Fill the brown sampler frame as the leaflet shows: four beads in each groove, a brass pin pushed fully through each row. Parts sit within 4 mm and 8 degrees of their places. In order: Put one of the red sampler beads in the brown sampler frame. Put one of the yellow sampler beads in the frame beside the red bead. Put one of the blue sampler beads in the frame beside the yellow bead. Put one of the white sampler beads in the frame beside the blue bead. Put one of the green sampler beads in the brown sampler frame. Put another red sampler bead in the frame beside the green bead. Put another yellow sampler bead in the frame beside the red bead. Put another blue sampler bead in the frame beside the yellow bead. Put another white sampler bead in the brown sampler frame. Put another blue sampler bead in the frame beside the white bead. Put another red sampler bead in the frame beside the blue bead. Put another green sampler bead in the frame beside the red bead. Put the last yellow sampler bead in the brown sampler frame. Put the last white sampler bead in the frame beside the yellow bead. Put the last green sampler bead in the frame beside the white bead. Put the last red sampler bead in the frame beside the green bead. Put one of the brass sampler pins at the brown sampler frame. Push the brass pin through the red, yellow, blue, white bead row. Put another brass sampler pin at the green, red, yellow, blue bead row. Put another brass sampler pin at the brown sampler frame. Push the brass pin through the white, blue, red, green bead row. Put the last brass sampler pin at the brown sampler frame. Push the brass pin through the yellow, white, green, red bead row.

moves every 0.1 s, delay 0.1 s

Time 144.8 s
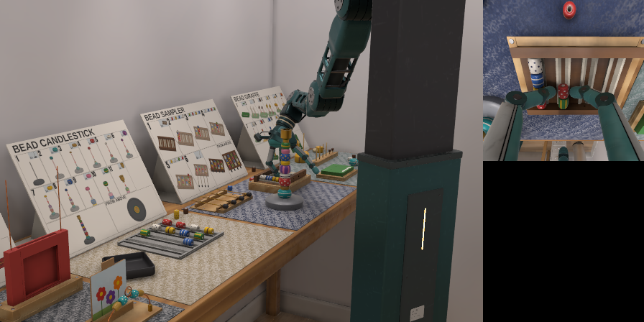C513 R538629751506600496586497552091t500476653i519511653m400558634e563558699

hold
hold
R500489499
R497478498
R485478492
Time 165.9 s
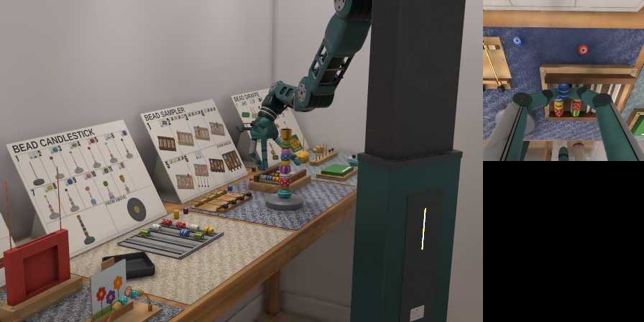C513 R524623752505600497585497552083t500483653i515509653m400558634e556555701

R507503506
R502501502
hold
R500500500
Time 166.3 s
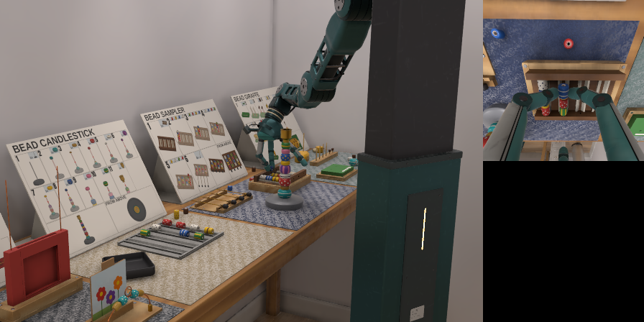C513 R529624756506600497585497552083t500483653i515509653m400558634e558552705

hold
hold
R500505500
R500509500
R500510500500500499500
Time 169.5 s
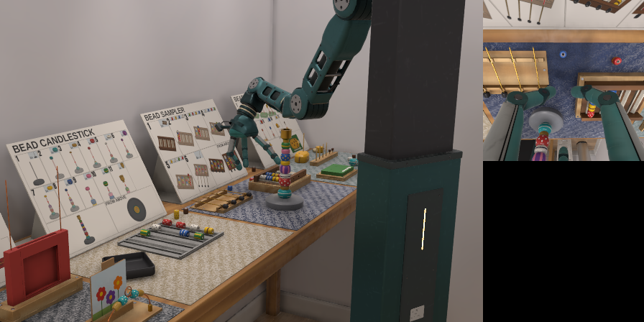C513 R505618733507600497586495552091t500477653i520512652m400558634e550562689

R467497457
R469498455
R471498454499500501500
R472498453
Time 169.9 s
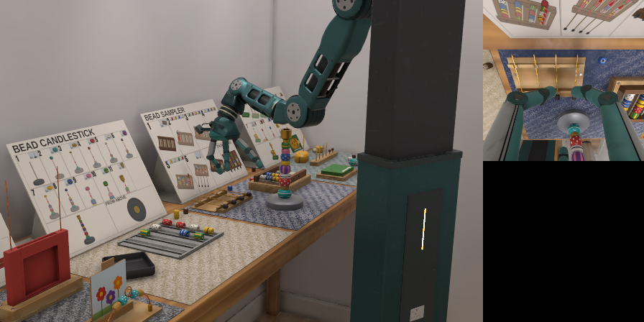C513 R490616714507600497586495552091t500477653i520512652m400558634e546566678

R474500453
R474500453
R474501452
R475502452
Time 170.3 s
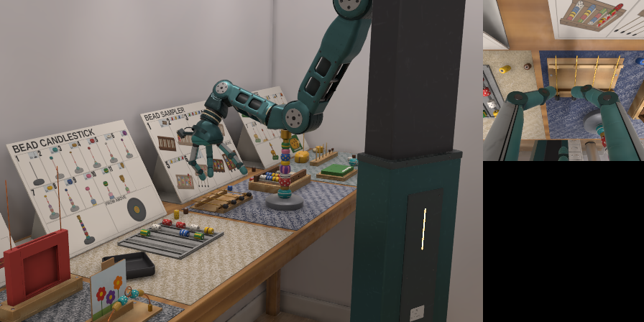C513 R478616694507600497586496552091t500477653i520512652m400558634e544568669

R476502452
R475503452
R475505452
R476506451
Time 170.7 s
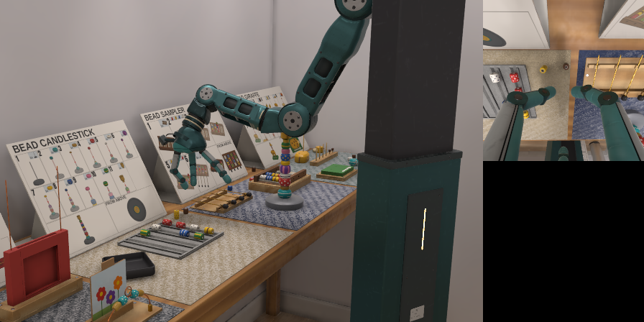C513 R466618670507600497586496552091t500477653i520512652m400558634e539568659

R476507451
R476509452
R476510453
R477511455
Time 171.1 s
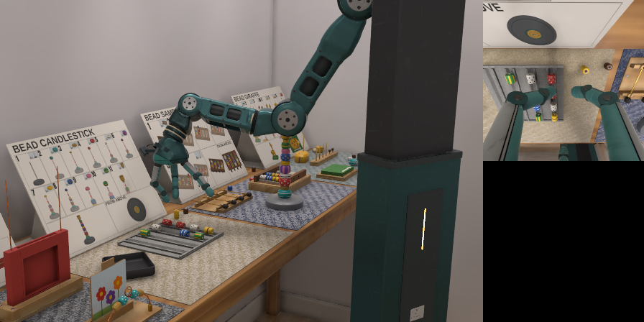C513 R457621651507600497586495552091t500477653i520512652m400558634e534566654

R482515464
R488517475
R495514488
R499509497
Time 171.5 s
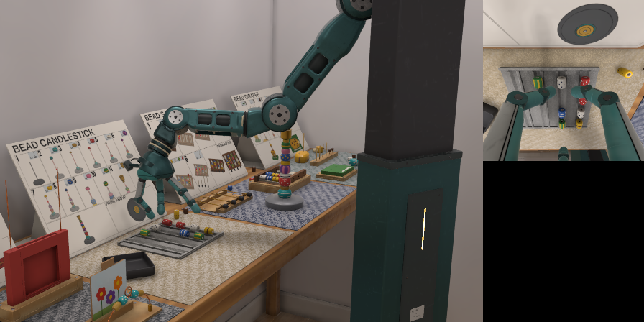C513 R450628637507600497586495552091t500477653i520512652m400558634e526562648

R500504500
hold
hold
hold
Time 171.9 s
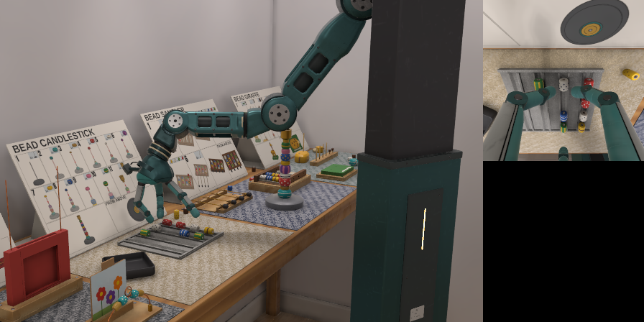C513 R449629637507600496586496552091t500477653i520512652m400558634e526562647

hold
R500506501
R501512501
R501513500500499501500
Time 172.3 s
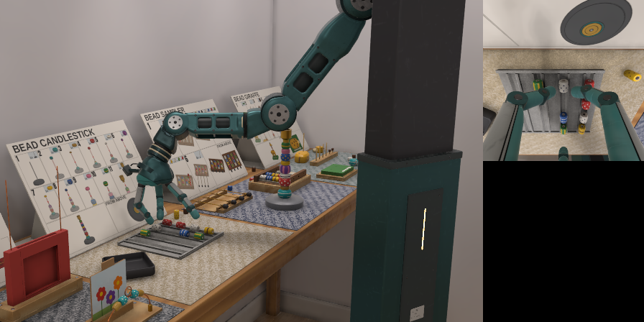C513 R449631637507600496586496552091t500477653i520512652m400558634e526562647

R500511500
R500508500
R500504500
R500502500
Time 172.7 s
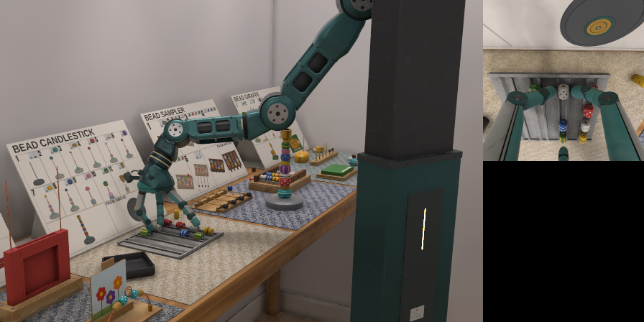C513 R449635637506600497585497552091t500477653i520512652m400558634e525562647

hold
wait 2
Rt500505500i497498501
hold
hold
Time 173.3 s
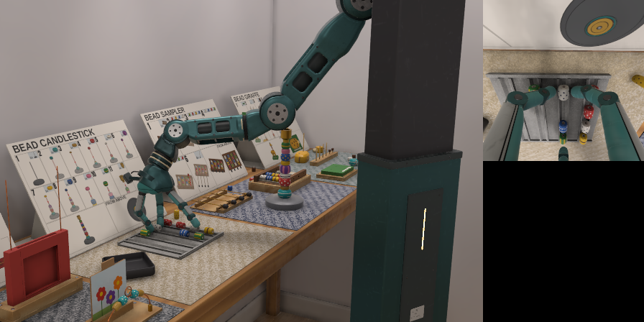C513 R449636637506600496585497552089t500479653i519511653m400558634e525561647

Rt500502500i496498500
Ri496498499
hold
Rt500502499i495497498
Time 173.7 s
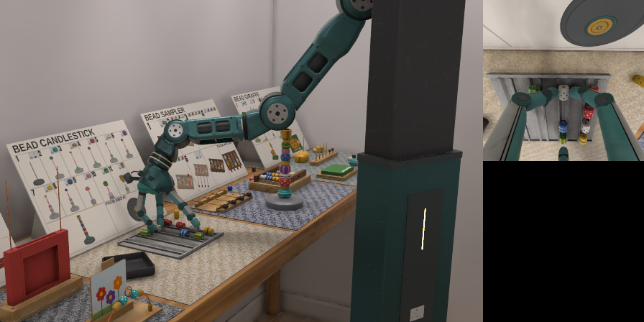C513 R449636637506600496585497552085t500481653i516509653m400558634e525561647

hold
Rt500503499i495497499
Rt500503499
Rt500504498i495497498
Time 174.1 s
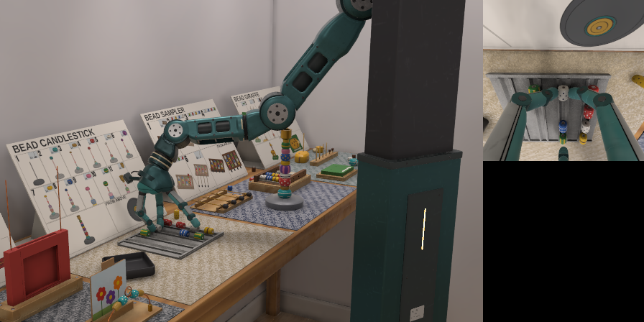C513 R449636637506600496585497552084t500482653i515509653m400558634e525561647

Ri494496497
R500498499
R500489500
R501478502
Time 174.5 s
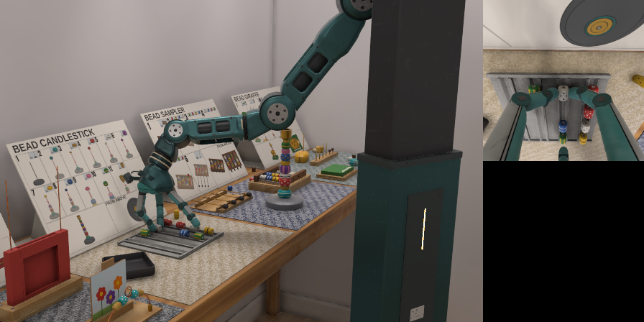C513 R449635637506600496585497552084t500482652i515509653m400558634e525562647

R506471510
R511469521
R517476535
R521485545
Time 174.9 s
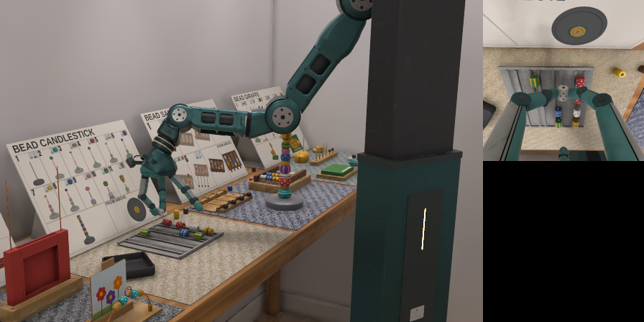C513 R452624642505600497585497552084t500482652i515508653m400558634e530564649

R524491550
R525492550501500499500
R524493550
R524495550
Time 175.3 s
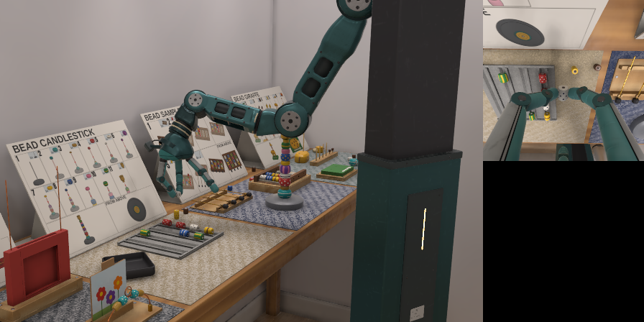C513 R462619662505600497585497552084t500482652i515508653m400558634e537568656

R525496550
R525497550
R525497550
R525498550
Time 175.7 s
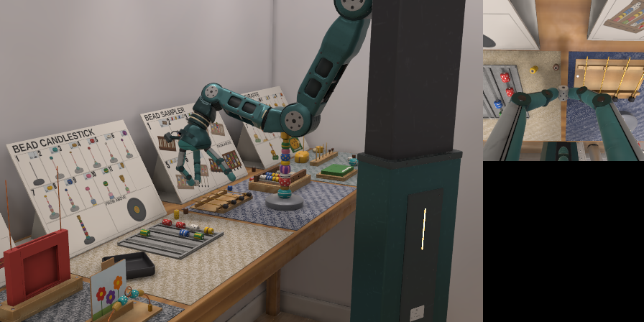C513 R473617684505600497585497552084t500482652i515508653m400558634e542569664

R526499549
R527499548
R528499548
R529500547
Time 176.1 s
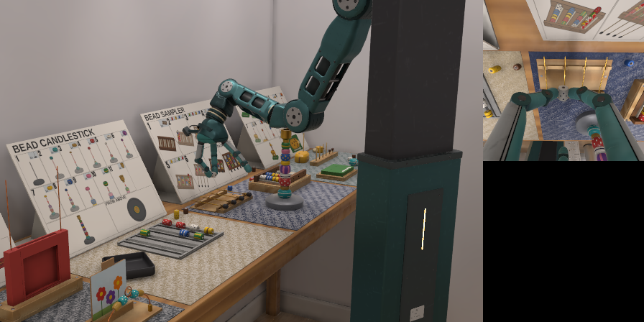C513 R484616705505600497585497552084t500482652i515508653m400558634e545567673

R531501546
R533501545
R537502542
R540503538
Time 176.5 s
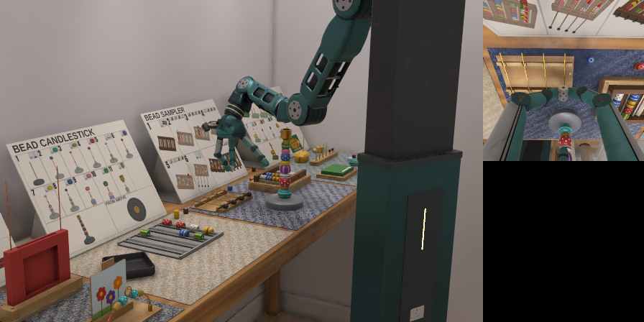C513 R498616725505600497585497552084t500482652i515508653m400558634e548564683

R543504534
R545505532
R546506530
R547507529
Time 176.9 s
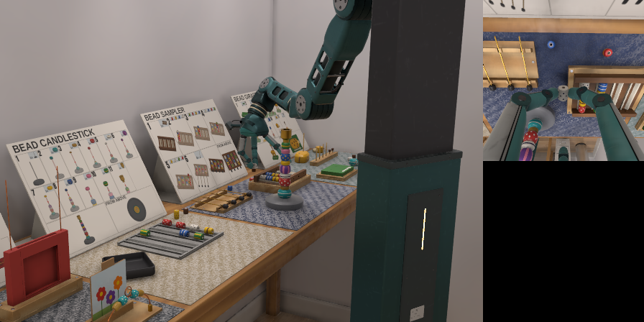C513 R517618740505600497585497552084t500482652i515508653m400558634e555562691

R548508527
R546508526
R540508522
R531506517
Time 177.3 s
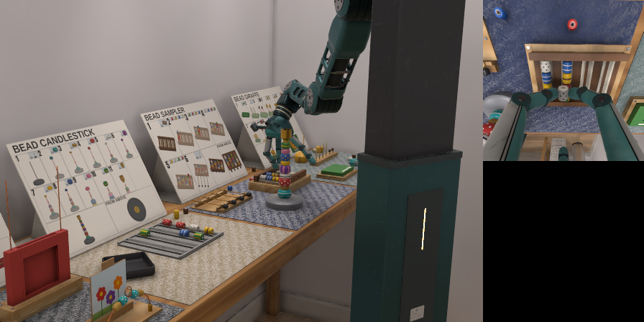C513 R537621752505600497585497552084t500482652i515508653m400558634e563558699

R519505510
R509504505
R503502501500500499500
hold
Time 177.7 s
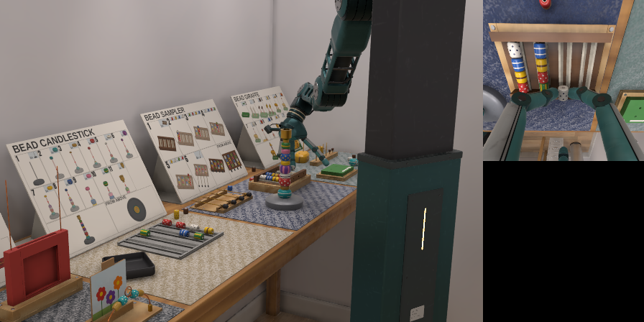C513 R547624757505600497585497552084t500482652i515508653m400558634e567555704

hold
hold
hold
R499505501
R499510501
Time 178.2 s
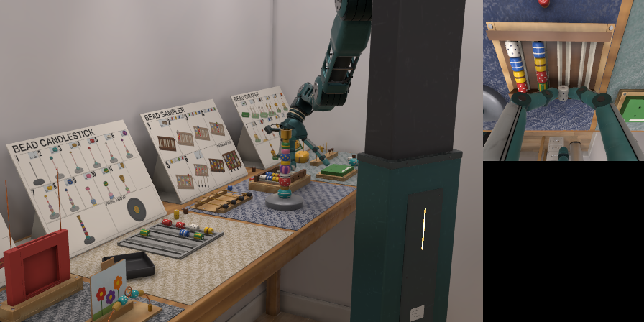C513 R547624757506600497585497552084t500482652i515508653m400558634e567555704

R500510501500501499500
R500508500
R501506500
R501504499
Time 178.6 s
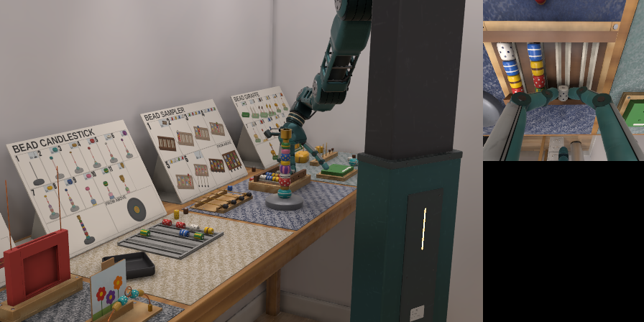C513 R547628758507600497586496552084t500482652i515508653m400558634e566553705

R502502499
hold
hold
hold
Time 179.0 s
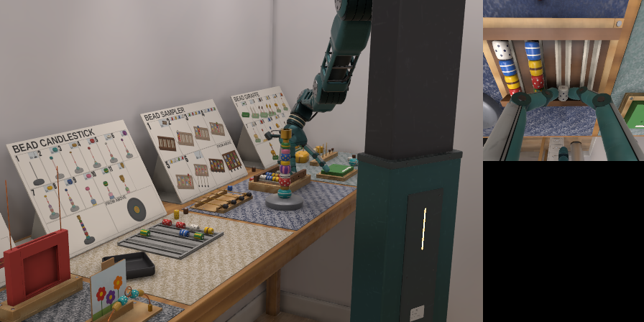C513 R547629757507600497586496552084t500482652i515508653m400558634e567553705

Rt500495500i503502500
Rt500496499
Rt500496499
Rt500497500i503502500
Rt500498501i503502500
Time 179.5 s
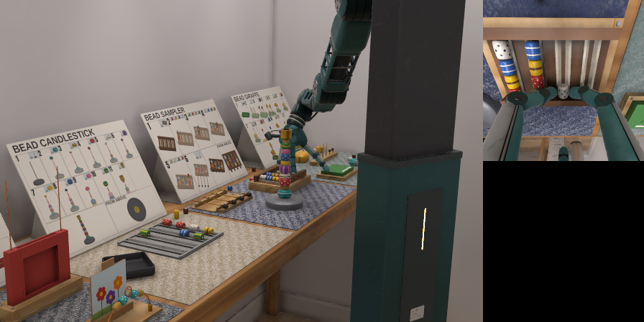C513 R547629757507600497586496552089t500478651i517510653m400558634e567553705

Rt500499501
hold
hold
Ri500500499
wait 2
R500489500
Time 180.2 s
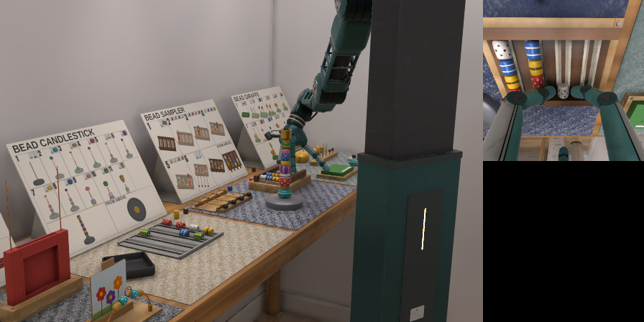C513 R547629757507600497586496552091t500476652i520511652m400558634e567553705

R498479498
R486479492
R471484485
R459489479
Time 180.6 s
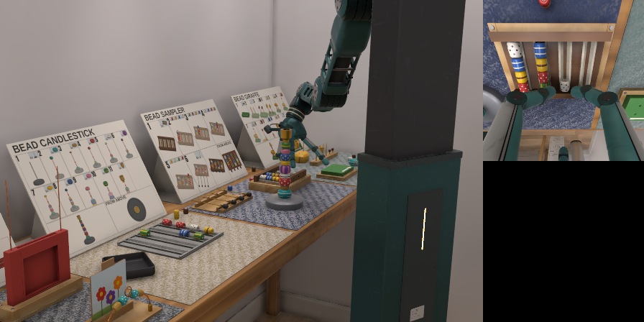C513 R545623756507600497586496552091t500476652i520511652m400558634e566556702

R454493476
R453495475
R454495475
R456495473500501501500
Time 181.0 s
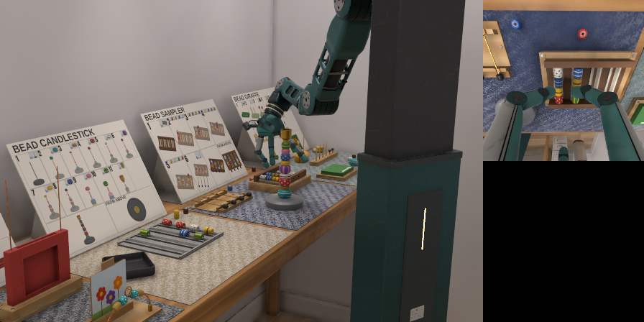C513 R526619746507600497585495552091t500476652i520511652m400558634e558560695

R456496471
R458496469
R460497466
R465497461
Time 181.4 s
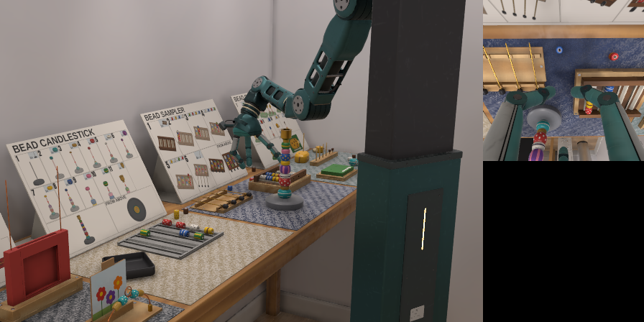C513 R505617732507600497586496551091t500476652i520511652m400558634e549563685

R471498457
R476498454
R479499452
R482500450
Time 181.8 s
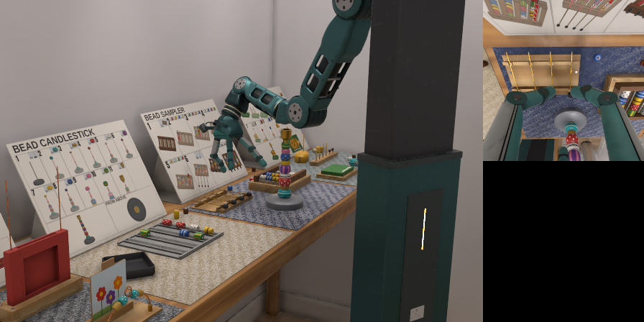C513 R493616716507600497586495551091t500476652i520511652m400558634e548567677

R484500450
R486501450
R487502449
R487502449
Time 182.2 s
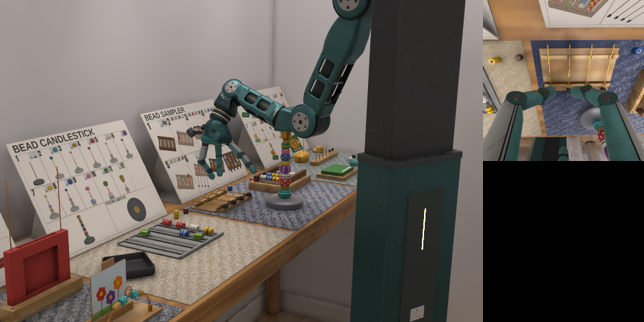C513 R486616694507600497586495551091t500476652i520511652m400558634e549571666

R487502449
R487503449
R488504449
R488505450
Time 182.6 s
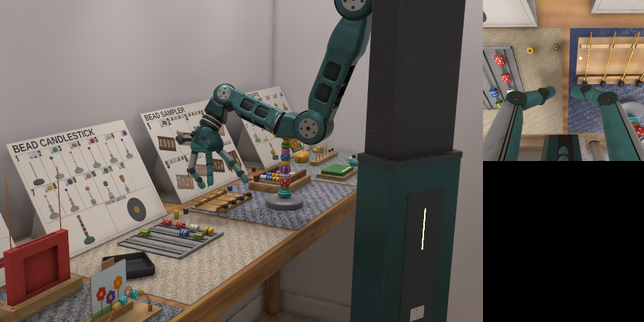C513 R480617672507600497586495551091t500476652i520511652m400558634e550573657

R488506450
R488508449
R488509449499499501500
R488510450
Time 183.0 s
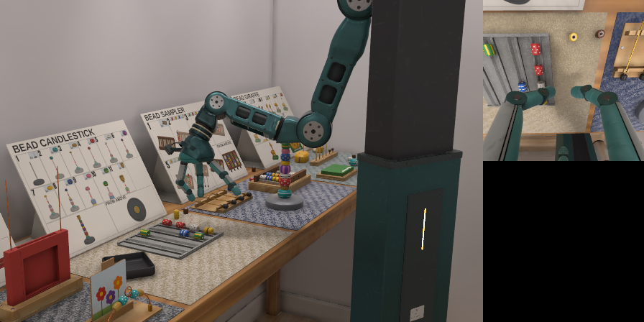C513 R474620647507600497586495551091t500476652i520511652m400558634e549573649

R488512452
R490514462
R494516474
R497514487
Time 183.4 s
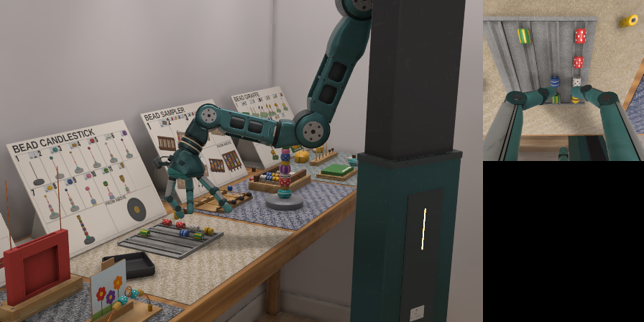C513 R470625630507600497586495552091t500476652i520511652m400558634e546572645

R499509496
R500504501
hold
hold
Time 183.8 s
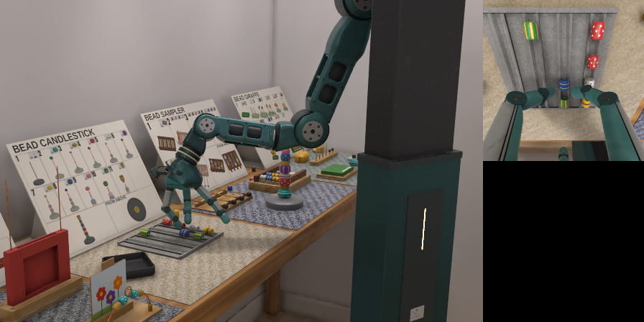C513 R469629626507600497586496552091t500476652i520511652m400558634e546572644

R500500500
hold
hold
R500505500
R500511500
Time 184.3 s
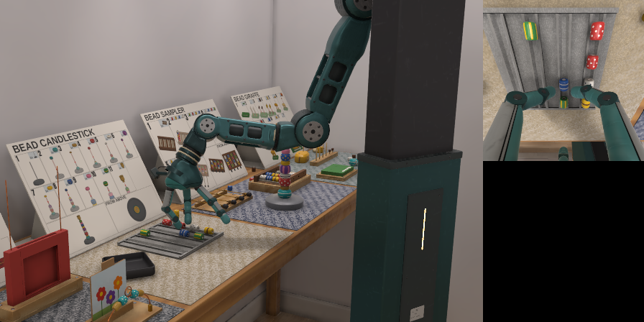C513 R469630626506600497586496552091t500476652i520511652m400558634e546572644

R500512500
R500511500500499500500
R500508501
R500505501
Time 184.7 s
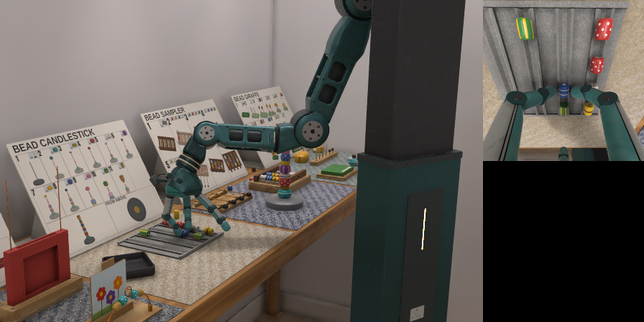C513 R469635626507600497585496552091t500476652i520511652m400558634e545572644

R500502500500500501500
hold
hold
hold
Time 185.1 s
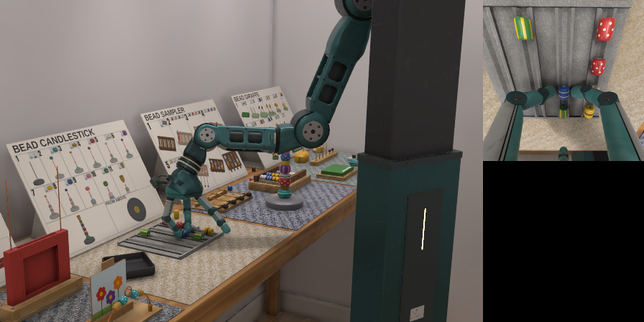C513 R469636626506600497585497552091t500476652i520511652m400558634e546572644

Rt500505501i497498501
hold
Rt500505500
Ri496498500
Ri496498499
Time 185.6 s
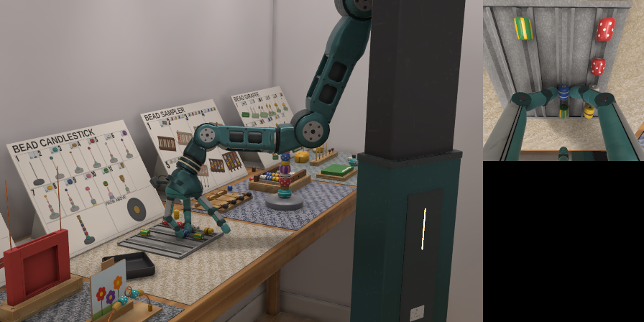C513 R469636626506600497585497552086t500481653i517510653m400558634e546572644

Ri496497499
Rt500501499i494497498
Rt500502499
Rt500503499i494496498
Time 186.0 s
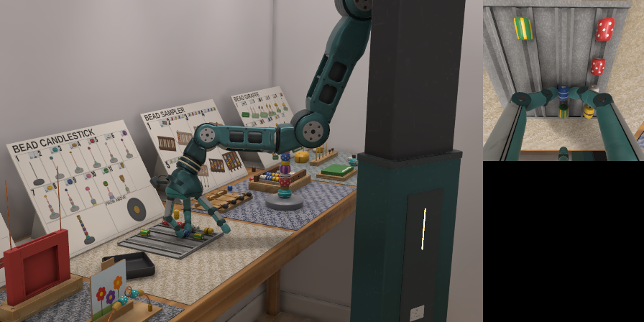C513 R469636627506600497585497552084t500481653i515509653m400558634e546572644

Rt500504499i493496497
Rt500505499
hold
R500498500
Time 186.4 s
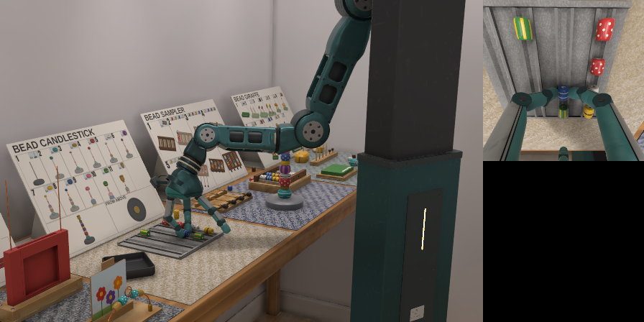C513 R469636627506600497585497552084t500482653i515509653m400558634e546572644

R500489500
R500478502
R503471511
R506469523
